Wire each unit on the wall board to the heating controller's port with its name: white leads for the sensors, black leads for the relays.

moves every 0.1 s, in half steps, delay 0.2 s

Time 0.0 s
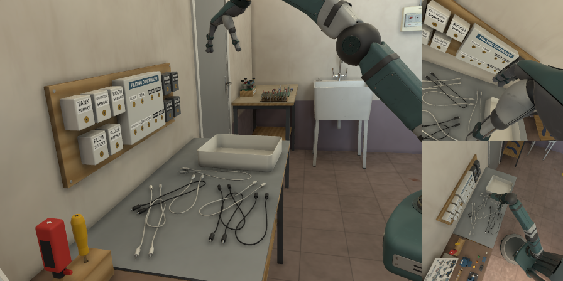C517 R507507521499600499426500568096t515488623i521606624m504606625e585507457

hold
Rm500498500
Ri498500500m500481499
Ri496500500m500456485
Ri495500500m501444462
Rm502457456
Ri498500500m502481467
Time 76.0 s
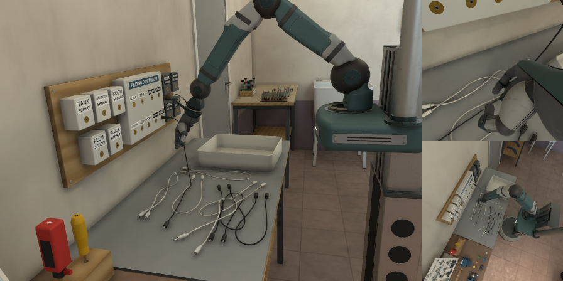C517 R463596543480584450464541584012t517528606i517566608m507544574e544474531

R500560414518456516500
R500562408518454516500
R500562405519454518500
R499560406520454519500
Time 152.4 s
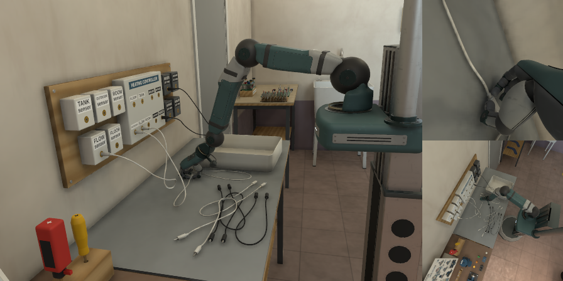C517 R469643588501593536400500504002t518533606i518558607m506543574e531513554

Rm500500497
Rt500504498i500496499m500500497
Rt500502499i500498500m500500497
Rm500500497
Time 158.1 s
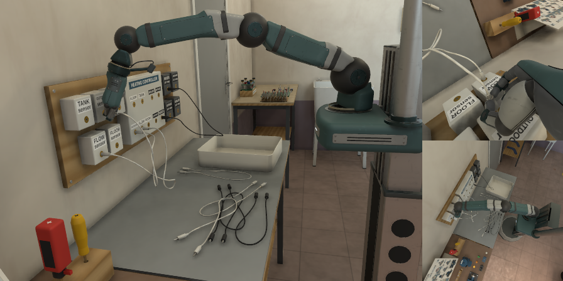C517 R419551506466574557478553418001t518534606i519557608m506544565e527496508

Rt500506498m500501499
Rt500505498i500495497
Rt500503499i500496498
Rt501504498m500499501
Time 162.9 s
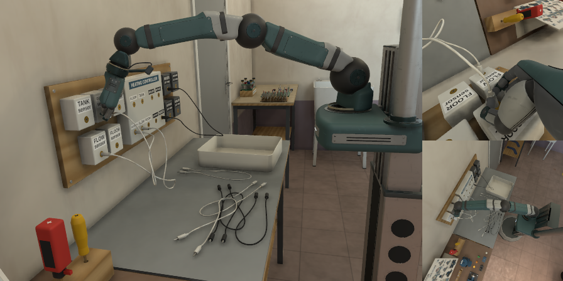C517 R415551508460571557479554418000t520537605i518558609m506545563e528495509

Rt498489500i499509498m500499505
Rt497492502i499509498m500500506
Rt497496501i499505499m500500506
R503496497t498500501i500499500m500500506
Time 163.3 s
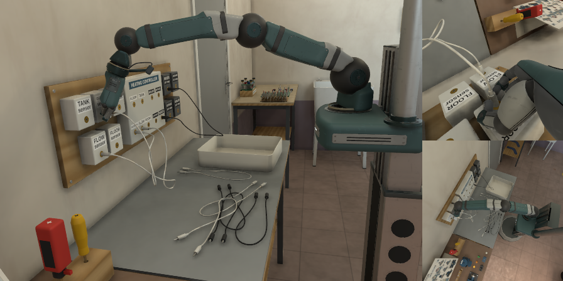C517 R416551509460571557479554418010t520529605i518565608m506544565e528495509

R512482486500498500500m500499505
R527466473500496500500
R555460466500494500500m500500502
R584464464500494500500
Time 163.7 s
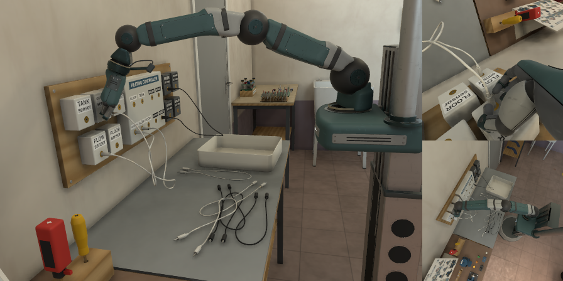C517 R417549507459571557480554418012t518527606i517567608m506543573e529493508

R604480462496502498500
R610504460489514497500
R596542456480532493500
R580570454474546489500
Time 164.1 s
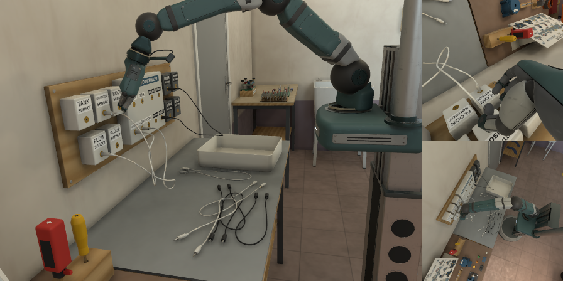C517 R436543499459573555480551417012t518528606i517566608m506544574e543473506

R567584458471554489500
R560588459471558489500
R560588459471558489500
R557588459474556489500
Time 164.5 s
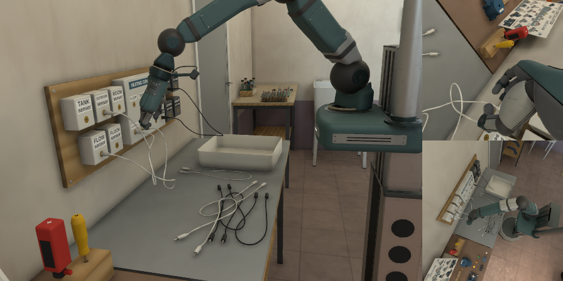C517 R453558490482585550454537420012t518528606i517566608m506544574e552466504

R553580463475552490500
R547570468478546490500
R537554475483536494500
R525536483490524495500
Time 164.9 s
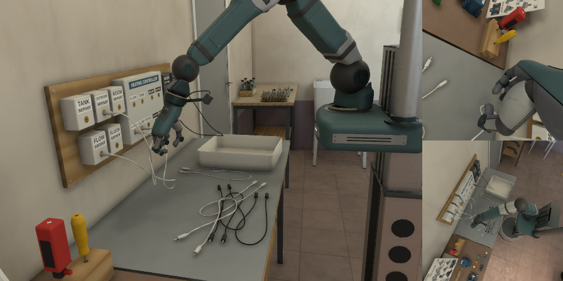C517 R466577481506594535427528438012t518528606i517566608m506544574e551467502

R513518491494512497500
hold
R501500499
hold
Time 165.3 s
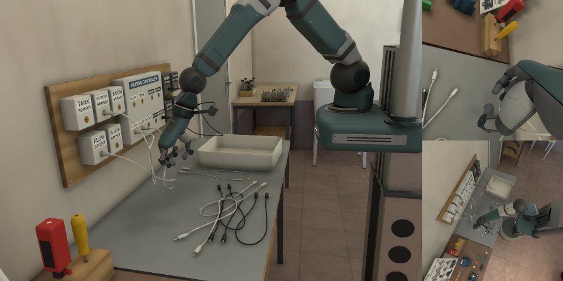C517 R471584478514595527419527448012t518528606i517566608m506544574e550468500

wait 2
R507514499494512503500
R514532495487524506500
R522550491481534509500
R527562489475540512500
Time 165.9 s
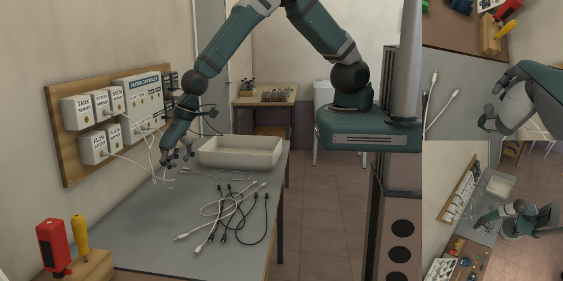C517 R472587477514597521414523454012t518528606i517566608m506544574e550469500

R532570487470544511500
R533572486467546511500
R533574486464546511500
R535576487461544511500
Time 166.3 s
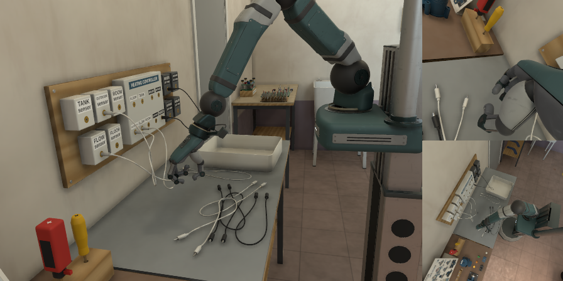C517 R478600474510599500403510477012t518528606i517566608m506544574e548471499

R536576486460542509500
R535576487460540509500
R530568489461536508500
R527558489466530507500
